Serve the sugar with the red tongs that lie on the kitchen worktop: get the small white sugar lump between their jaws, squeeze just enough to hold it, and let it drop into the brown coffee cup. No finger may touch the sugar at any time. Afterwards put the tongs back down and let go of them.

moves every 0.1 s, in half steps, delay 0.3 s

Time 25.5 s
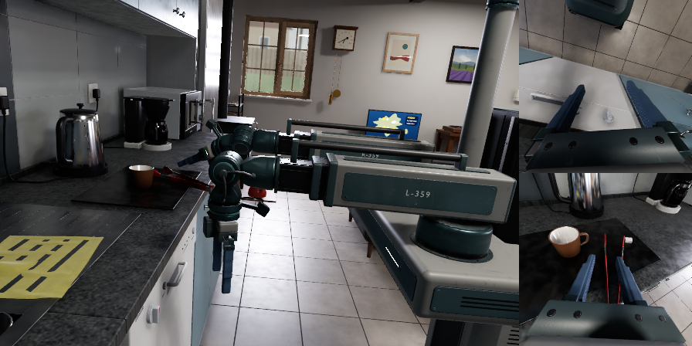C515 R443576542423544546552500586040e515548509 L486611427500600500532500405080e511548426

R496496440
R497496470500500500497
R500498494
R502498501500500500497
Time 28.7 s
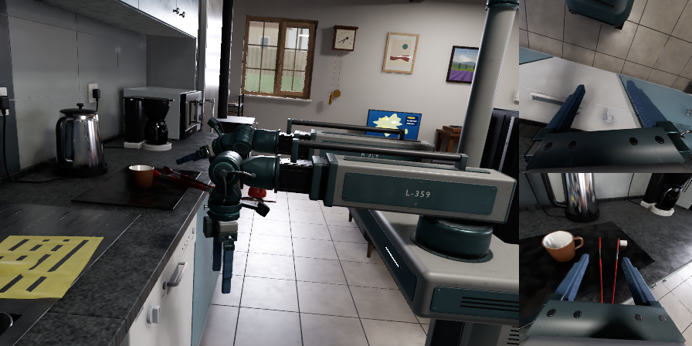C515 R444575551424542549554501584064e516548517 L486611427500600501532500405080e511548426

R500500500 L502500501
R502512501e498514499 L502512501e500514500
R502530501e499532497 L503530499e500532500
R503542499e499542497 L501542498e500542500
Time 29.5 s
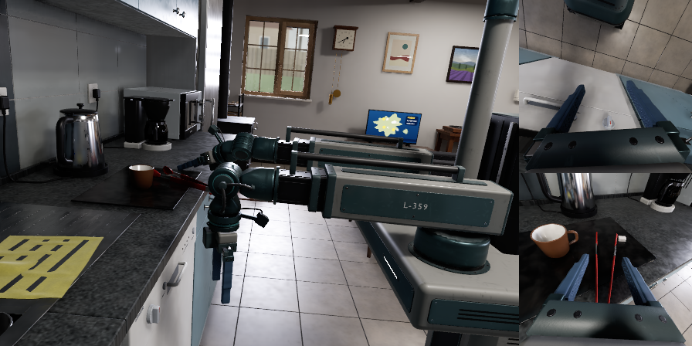C515 R444583553424542549554500584064e516556517 L486619427500600500532500405080e511556426

hold
hold
hold
R503502499499500497500
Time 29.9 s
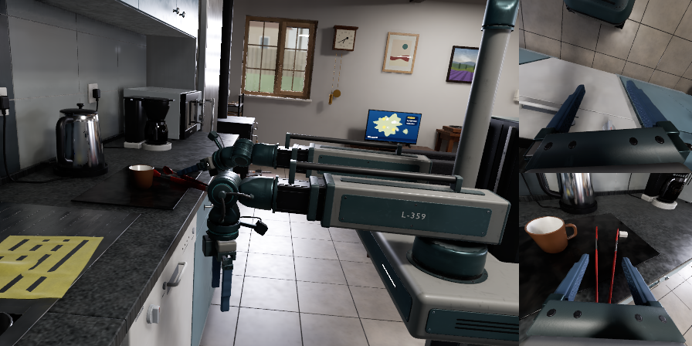C515 R444585553424542549554500584064e516559517 L486621427500600501532500405080e511559426

R503510499498500493500
R499516502497500491500
R494522505493500489500
R497524503493500489500
R502522501493500489460
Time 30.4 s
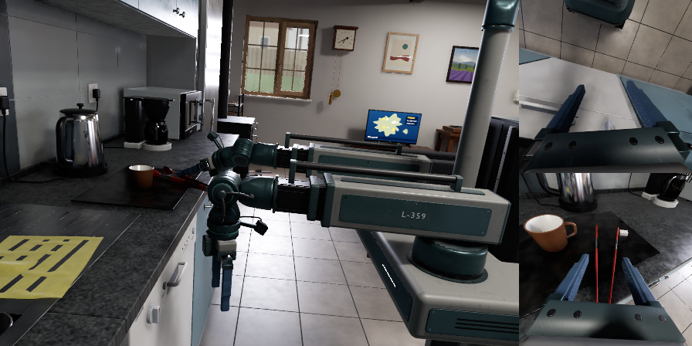C515 R444587553425545549554499584064e515559518 L486621427500600501532500405080e511559426

R507516498494500492460
R507510498495500494460
R505504497499500497464
hold
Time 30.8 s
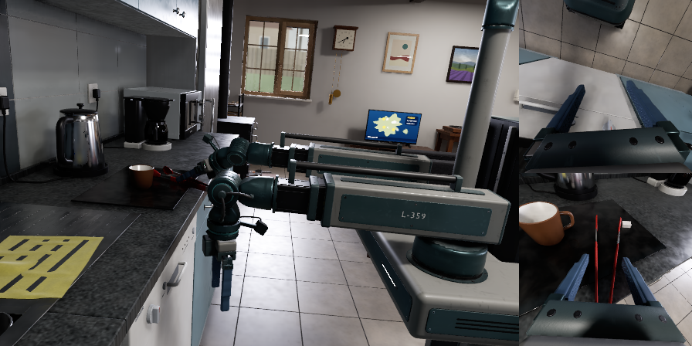C515 R443592553429553546554500584064e512559519 L486621428500600501532500405080e511559426

R500498500500500500500
hold
hold
hold
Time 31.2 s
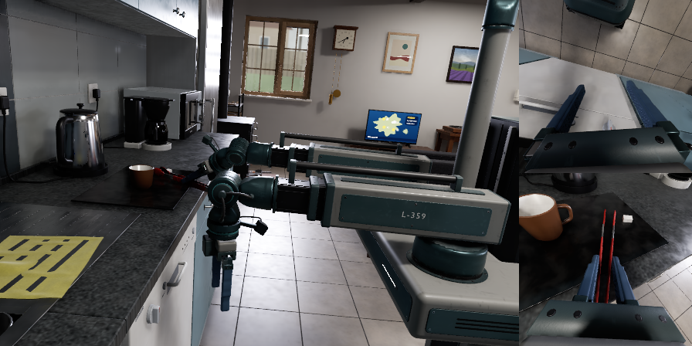C515 R444593553430555546554499584023e512559519 L486621428500600501532500405080e511559426

hold
R502492501 L503492499
R502480501e500482500 L503480499e500482500
R502462501e500468500 L502464501e500468500
R503454499e501458498 L500454500e500458500
R503454499e501458498 L500456500e500458500
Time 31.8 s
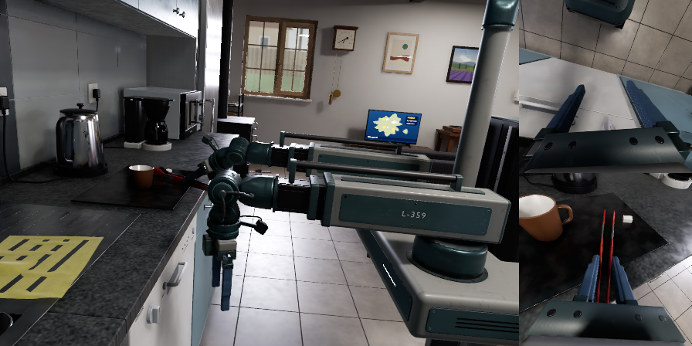C515 R444592553430555545554500584023e512557520 L486620427500600501532500405080e511557426

R503466499e500470500 L503468499e500470500
hold
hold
hold
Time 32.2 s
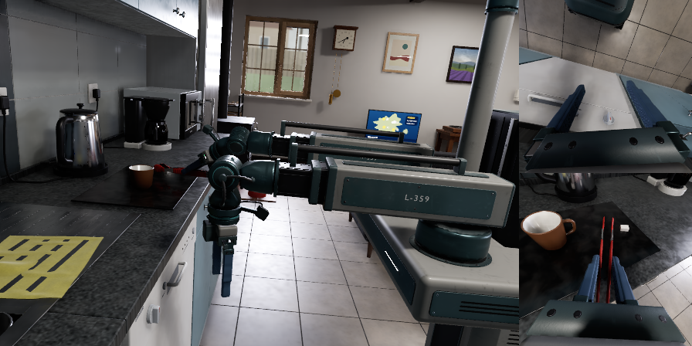C515 R444584553430555545554500584023e512549519 L486612427500600501532500405080e511549426

hold
R503492511501502503500
R506488527503502505500
R511488545503504505500
R516490557501504503509
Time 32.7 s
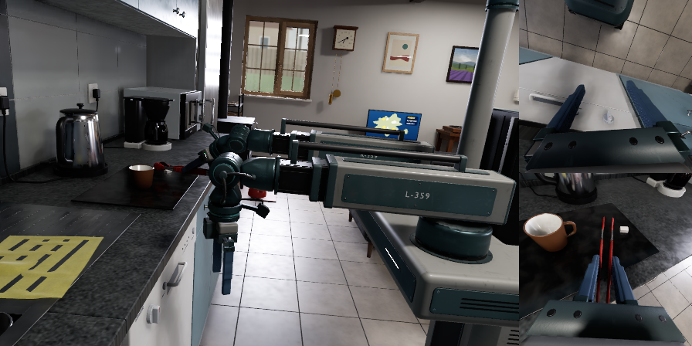C515 R444583553430555546554500584023e512549520 L486612427500600500532500405080e511549426

R514494548499504502500
R512496529
R508496513500502500500
hold
